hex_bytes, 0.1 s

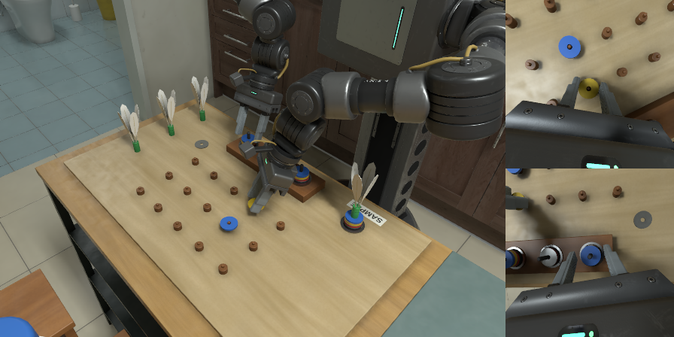R -10 577 828, -26 91 -33, -79 0 62, 50. L 5 609 620, -42 91 -5, -13 0 99, 37. Base. Camera 648, 0 64 77, 100 0 0

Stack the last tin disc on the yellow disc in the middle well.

88086181880E7EB7E98B97FC89377B800800800B3E800800800
